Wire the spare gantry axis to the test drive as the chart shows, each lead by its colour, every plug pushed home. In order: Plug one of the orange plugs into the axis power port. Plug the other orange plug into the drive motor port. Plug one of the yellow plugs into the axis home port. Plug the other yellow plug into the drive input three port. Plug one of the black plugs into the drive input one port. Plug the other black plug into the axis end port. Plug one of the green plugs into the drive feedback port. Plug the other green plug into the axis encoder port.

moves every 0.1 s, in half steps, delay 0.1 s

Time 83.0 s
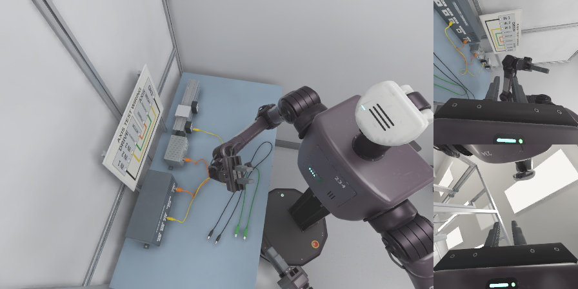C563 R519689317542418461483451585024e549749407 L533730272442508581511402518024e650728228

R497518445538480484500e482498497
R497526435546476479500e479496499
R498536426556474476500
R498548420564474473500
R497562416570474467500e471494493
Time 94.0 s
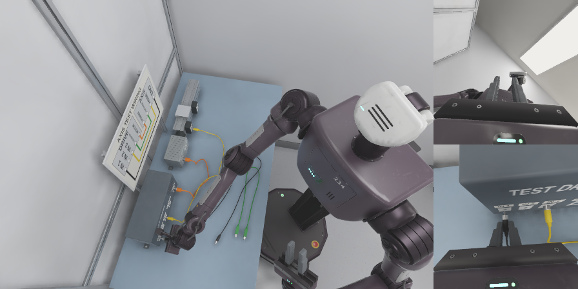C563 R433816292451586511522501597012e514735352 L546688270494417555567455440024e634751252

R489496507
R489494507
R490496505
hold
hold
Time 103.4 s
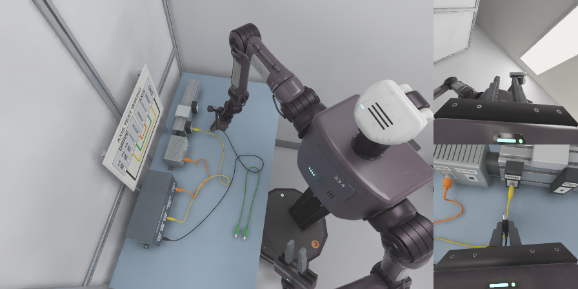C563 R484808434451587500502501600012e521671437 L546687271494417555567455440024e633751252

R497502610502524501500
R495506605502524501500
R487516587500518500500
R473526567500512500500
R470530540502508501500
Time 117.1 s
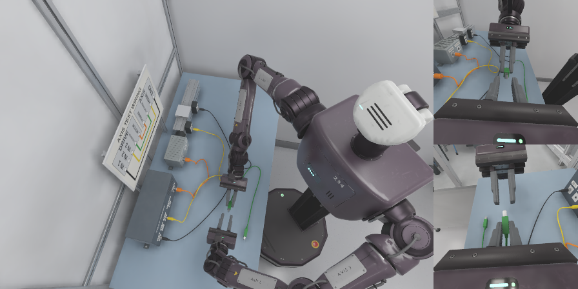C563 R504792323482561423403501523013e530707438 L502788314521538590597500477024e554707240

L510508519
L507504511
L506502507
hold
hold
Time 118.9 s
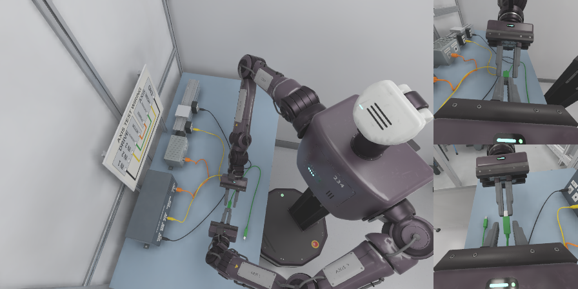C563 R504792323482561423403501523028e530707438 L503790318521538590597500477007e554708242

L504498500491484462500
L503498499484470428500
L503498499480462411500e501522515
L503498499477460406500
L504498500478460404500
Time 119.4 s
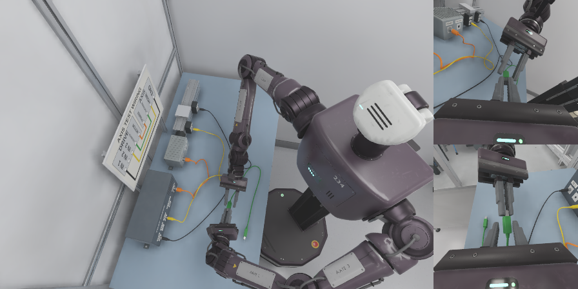C563 R504792323482561423403501523028e530707438 L503790318521538590585447503007e554712243

L504498500479462407500
L504498500481466418500
L504498500483472432500
L504498500488480453500
L504498500493488472500
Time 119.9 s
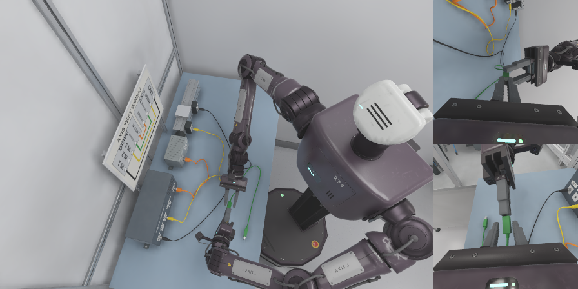C563 R504792323482561423403501523028e530707438 L503790318522538590519408535007e554715247

L504498500499494487500
hold
L504498500500500500500
R503500499499500502472
hold
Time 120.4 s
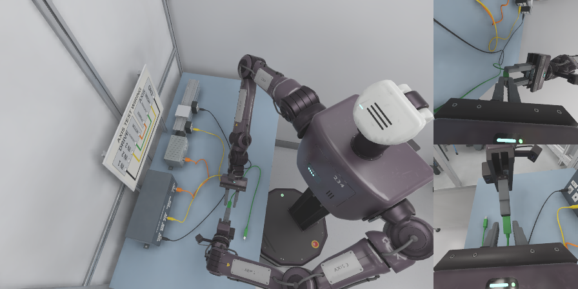C563 R504792323482561423403500523028e530708438 L503790318521538590509407537007e554715247

hold
hold
hold
hold
L503498499500500500517
hold
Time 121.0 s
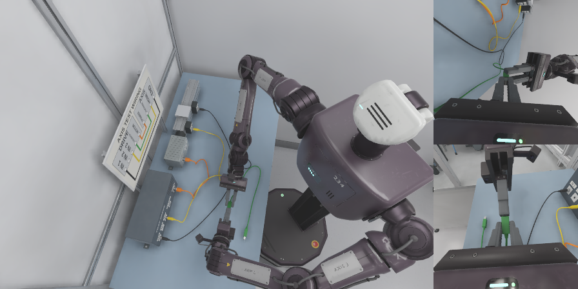C563 R504793323481560423403500524015e530708438 L503790318522538590509407537007e554715248

hold
R506498500500498500500
hold
R503498499
L503496499
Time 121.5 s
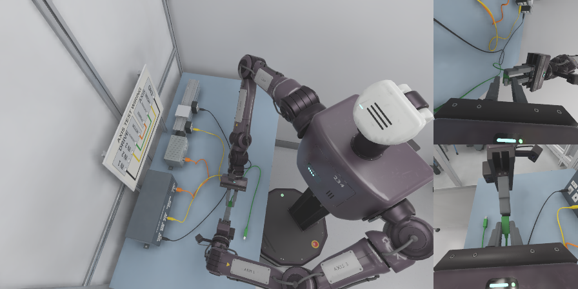C563 R504793323482560422403500523015e530708438 L503790318522538590509407537024e554715248

L500492487
L498486471
L493478450
R501498498500502500500 L486468439501498503500
R494500500503508499500 L474444456507492503500
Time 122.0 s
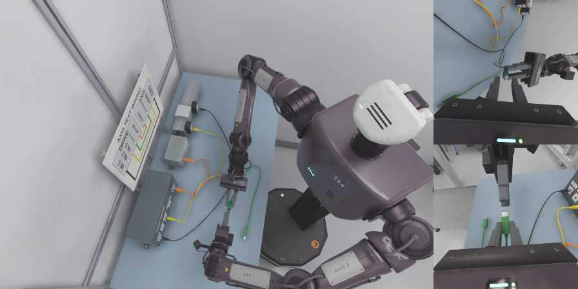C563 R504793323482560423403500523015e530708438 L500786309521538590509407537024e553711244

R485504501503514499500 L461422483516486504500
R474506501505522498500 L455408496521484506500
R467510503507530498500 L455402496523482507500
R463510503507534498500 L459400491524480509500
R463510501508534496500 L464398489524480509500
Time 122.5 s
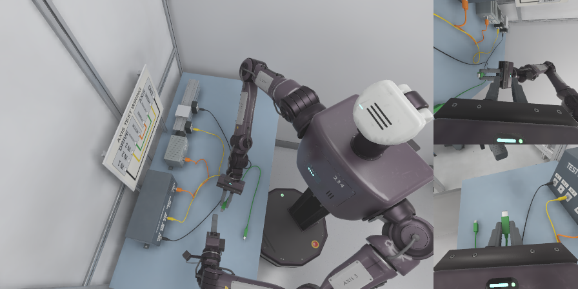C563 R496795323466565431411501545015e533713436 L488761306504521598510403520024e558709235

R463510501508534495500 L469396486526480510500
R461510502508534496500e503536480 L473396486527480512500
R461510502508534496500 L483400483527480514500
R463512503507534494500 L492402482529482515500
R464512504507534494500 L502406477529482515500e546548492
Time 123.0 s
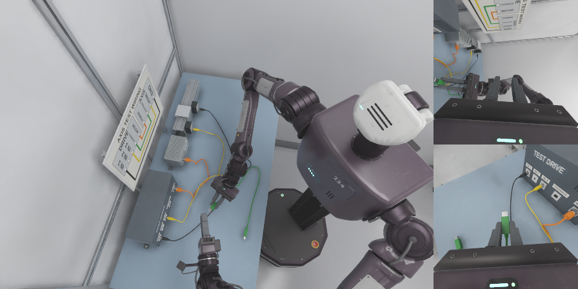C563 R485798324450571450430501571015e534723431 L481734301485496599519402499024e570716227

R464510504507534494500 L513410477528484517500
R463508501505534493500 L524416475528486517500
R465510502505532493500 L534420472529486519500
R464510504505532493500 L545426470529488519500
R464510504505534493500 L554430469529490519500
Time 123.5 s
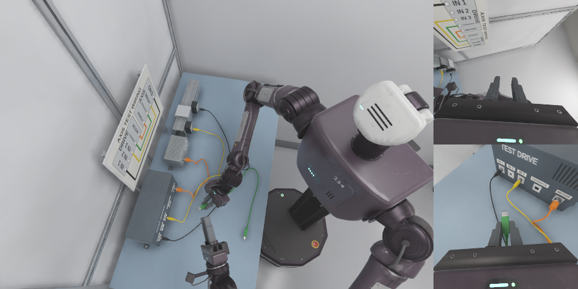C563 R474802325443577471455501590015e536734422 L487711294475468591537410478024e586730226

R464510504505534493500 L568436468528492521500
R466510504503534493500 L578440467530492522500
R467510503503534493500 L585448466530494522500
R467510503503534493500 L594454465528498521500
R467510503501534492500 L599462464527500519500
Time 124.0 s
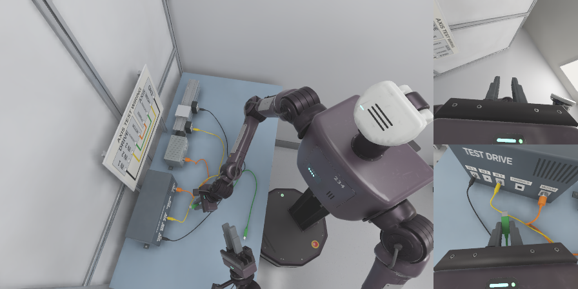C563 R464805326443581492487500599015e536743409 L508695284478441577555427460024e606741231

R466510504501534492500 L600468467527500519500
R466510504500532494500 L602474468525502518500
R466514504498532493500 L602478468523502517500
R459524506498526493500 L600482471523504517500e565518548
R454534508500518496500 L593488473522504515500e558514550
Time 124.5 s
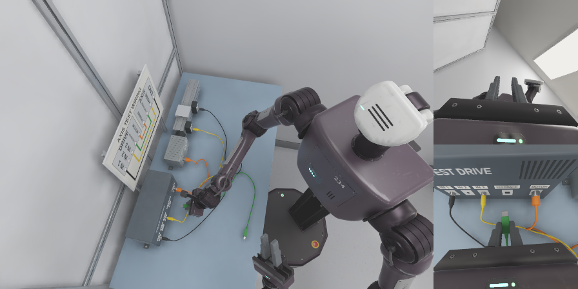C563 R454810327449586508517501599015e534748395 L534689274488423562564446445024e628747241

R458534510499510497500 L572492480517504513500e545508538
R472526507 L550496487512504509500e529504526
R486514503 L527498495e511504515
L511498500
L504498501
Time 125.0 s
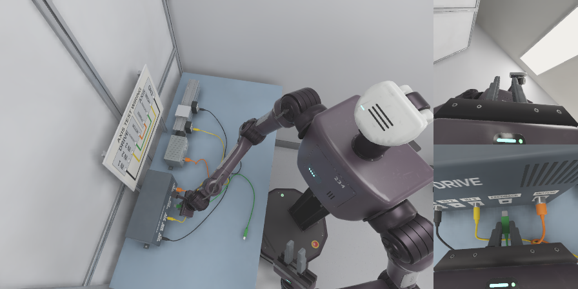C563 R447816328450586510521501598015e532749390 L546687271494417555566455440024e636748247

hold
hold
hold
L501500503
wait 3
R491498507501502503500
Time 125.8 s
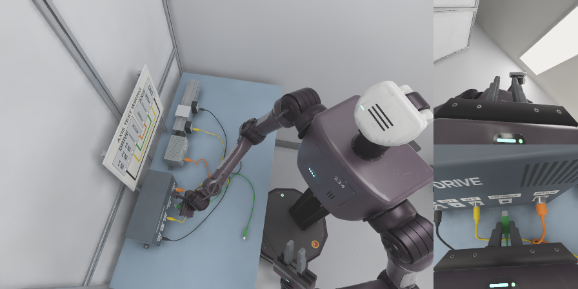C563 R447816328450586510521501598015e532749390 L546688271494417555566456440024e636748247

R481498510
R480498507499500502500
R485498505
R490498505
R490498503
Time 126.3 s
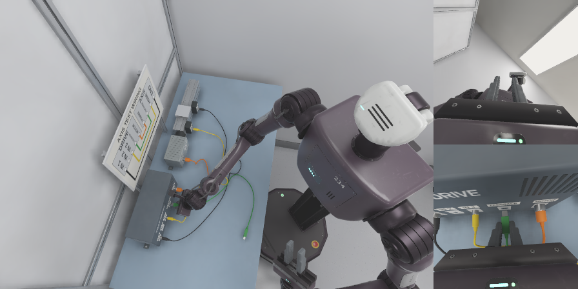C563 R442816330449586510521501598015e530748389 L545688271494417555566455440024e636748247

R490498503
R490498503
R490498505
R488498504
R488498504 L499500502
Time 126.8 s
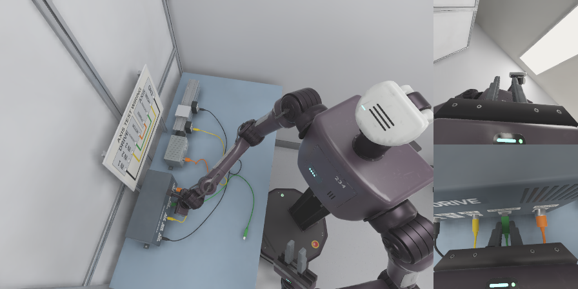C563 R440816330450586510521501598015e530748388 L546687271495417555566456440024e636748247

hold
hold
R488498504
R483496506
R476496506
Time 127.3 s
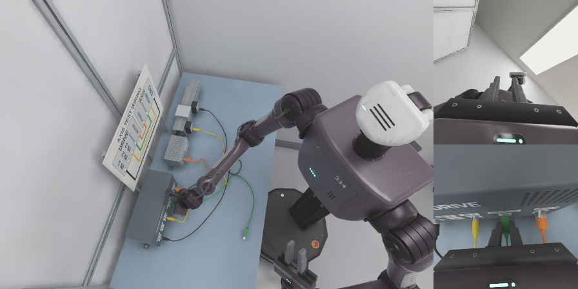C563 R440816330450586511521500598015e529748387 L546688271495417555566456440024e636748247

R472496507
R476496506
R483496506
R492498504
R504500501
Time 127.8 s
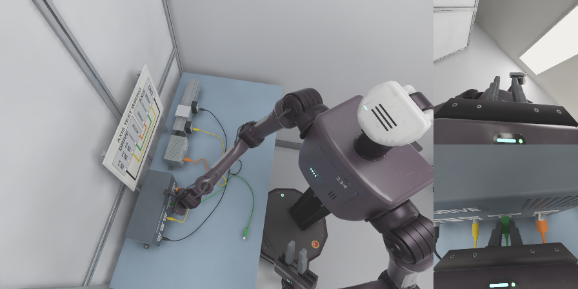C563 R438816331451586511522500598015e529748386 L546688270495417555566456440024e636748247

R506500500
hold
hold
hold
R506500500500500500515
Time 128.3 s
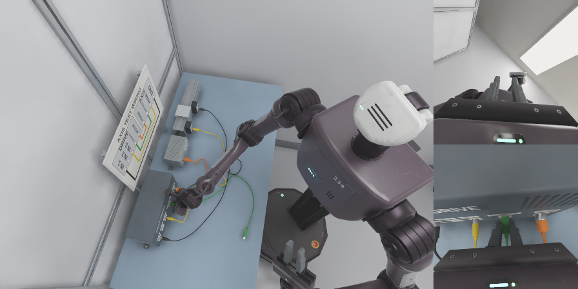C563 R438816331449585510522501598015e529748387 L545688271494417555566455440024e636748247

hold
hold
hold
hold
hold
R502494501
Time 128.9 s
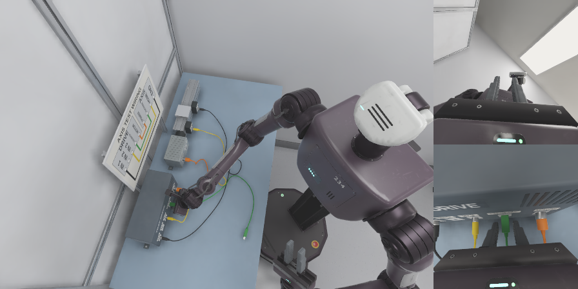C563 R439816330449585510521501598030e529748388 L546688271494417555566455440024e636748247

R511478500
R522460498
R542446490500492500497
R560442482500482500497
R568464478502474501500e520498537
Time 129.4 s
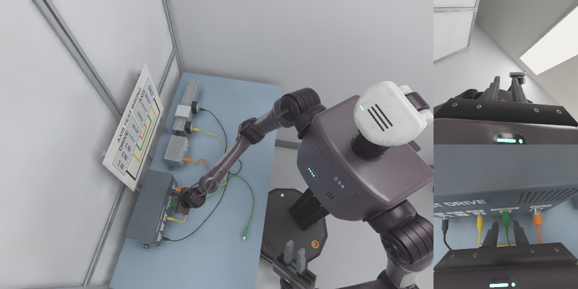C563 R446807328449586508517501599030e534749394 L545688271494417555566455440024e636748247

R567488474502468501500e519496535
R566502473501464498500e523498530
R566504473501464498500
R566504473500464500500
R567502474500464500500
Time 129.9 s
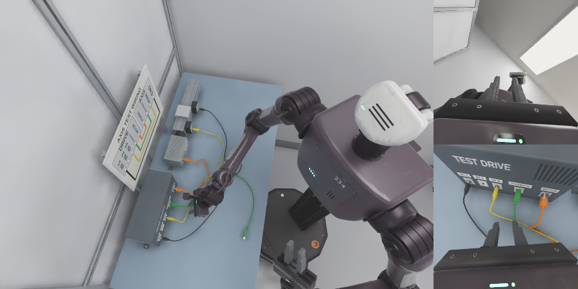C563 R464804321449586493486500599027e539747403 L545688271494417555566455440024e636748247

R570502473499464497500
R569502475501464498500
R567502474500464500500
R567504474500464500500
R567504474500464500500
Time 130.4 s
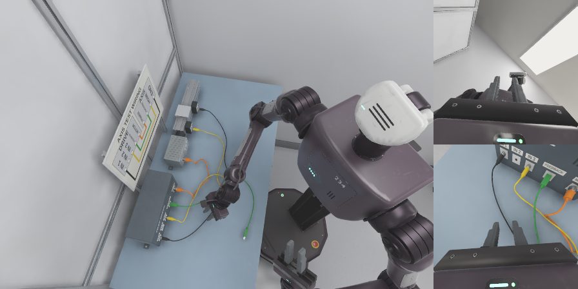C563 R482805314455586476453500588027e542745410 L546688271494417555566455440024e636748247

R570502473500464500500
R569502475501464498500
R569504475501464498500
R571502475500464500500
R569502477500466500500
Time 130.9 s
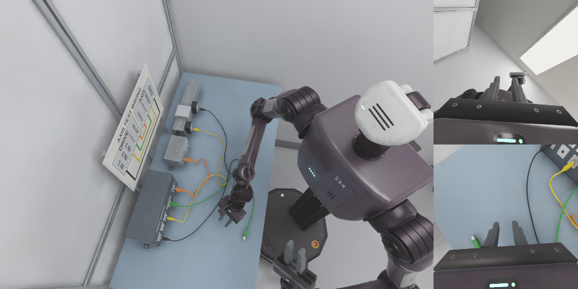C563 R501806306466586463426500567027e543744413 L546688271494417555566455440024e636748247

R569502477500466500500
R569504475500464500500
R566516478500466500500
R558528481501470498500
R537536488501482498500e492504488
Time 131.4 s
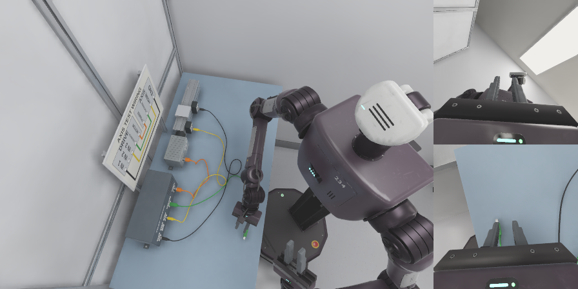C563 R519809299480587454408500540027e542744411 L546688271494417555566455440024e636748247

R515534495500492500500
R504522501
hold
hold
hold
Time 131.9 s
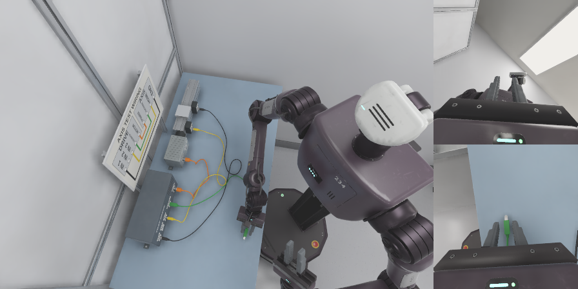C563 R522815298483587453406500534027e541744410 L546688271494417555566455440024e636748247

R502498501
hold
R501510503
R502530507500502500500
R502542507
R503542503
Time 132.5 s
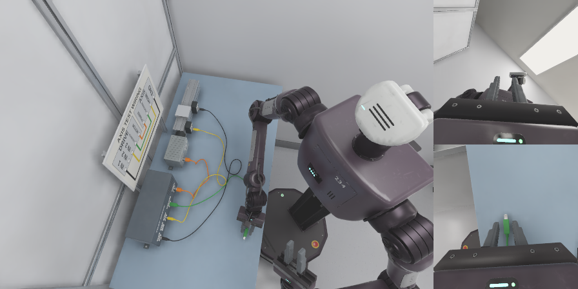C563 R522820299483587454406500534027e541745410 L546688271494417555566455440024e636748247

R502532501
hold
hold
R501498503
R501500503500500500473
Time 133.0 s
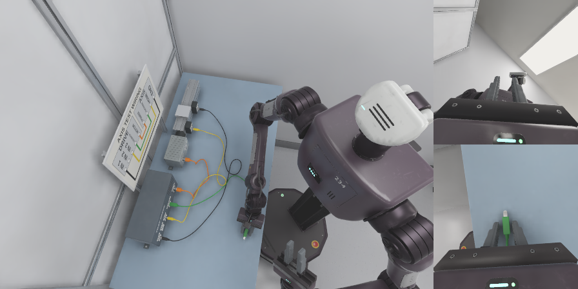C563 R522825299483587453406500535027e542746409 L546688271494417555566456440024e636748247

hold
hold
hold
hold
hold
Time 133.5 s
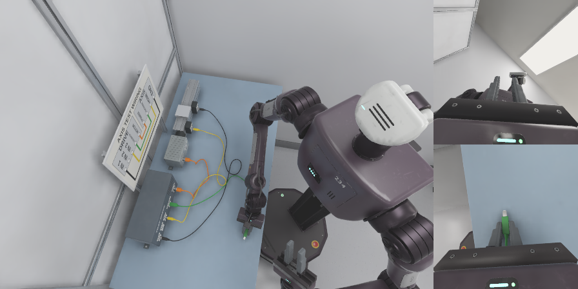C563 R522825299483587453406500535013e542746408 L546688271494417555566455440024e636748247

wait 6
R501498503
hold
R501500503
hold
hold
R501492503 L479502509494498498500
R501486503 L451504518489498494500
R500480500 L424506527485498490500
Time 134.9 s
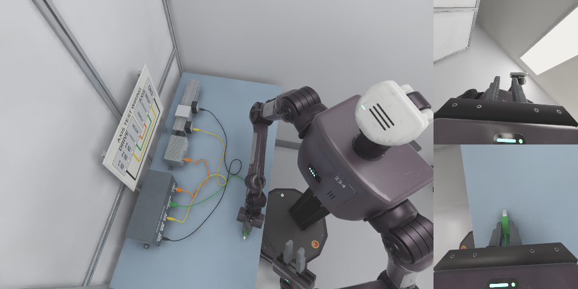C563 R522824299483587453406500535013e542745409 L542688272493418557566453441024e632748244

R500476500 L406512533480496486500
R499472502 L401518536477498483500
R501466503 L402522538475498482500
R503464503497500501500 L402526540475498482500
R500464506 L404532541474500479500
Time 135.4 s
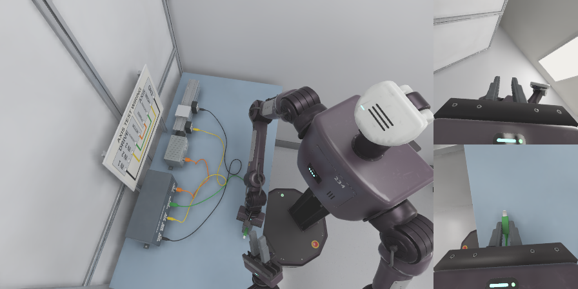C563 R522817299483587453406500535013e541744412 L516693281482433572559434454024e611743233

R496464509497498501500 L408540540472502479500
R494464511495498502500 L411548539470504478500
R491466514493498502500 L419556538470506476500
R487466518490498503500 L430560538470508478500
R487470523490496503500 L444566537470510478500
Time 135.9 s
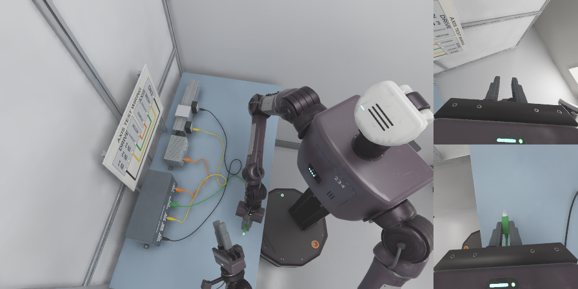C563 R520807302482584449406500533013e540739418 L492706291475458587542414471024e589732226

R484472526490496505500 L455572534470510478500
R483476528488496504500 L467578530471512481500
R481480527486496503500 L479582528470514482500
R479482528485496505500 L490586526470514482500
R479480528485496505500 L500590523472516483500
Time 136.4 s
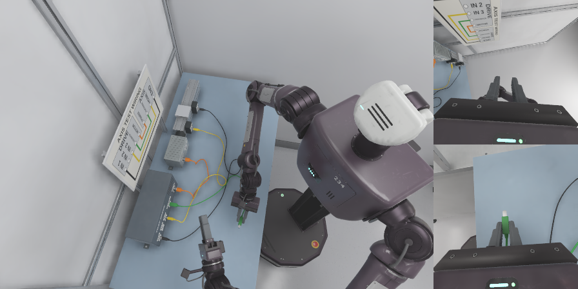C563 R514801309481577439405500530013e538728428 L481727300481488598524403493024e572719226

R481482529486496503500 L511596521472518483500
R482482530488496504500 L521600518471518485500
R481482527488496504500 L530602516473520488500
R484484526488496504500 L538602512472520489500
R485486524488496504500 L545600511474520490500
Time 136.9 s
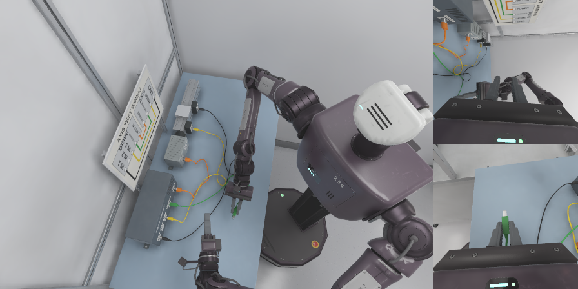C563 R508796317481568429403500526013e535717436 L485755305499515599511402515024e560710233

R488488521490498503500 L550598508476520491500
R490488515493498502500 L553594507477520493500e470500546
R493490512493498502500 L554586505478518496500e475506544
R495492509495498502500 L544566503482514496500e483506534
R497494507 L532544501488510498500
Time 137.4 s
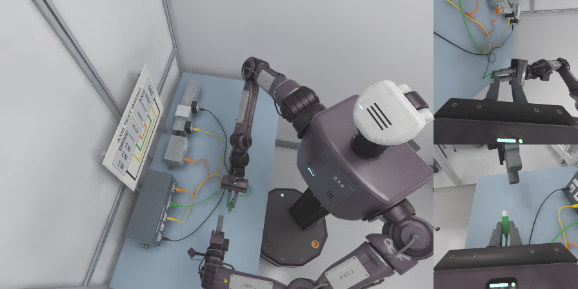C563 R505793322482562423403500523013e534710438 L498781307518536592508407535024e554710243

R500496504497500501500 L519522501
hold
R503500499500500500500
hold
hold
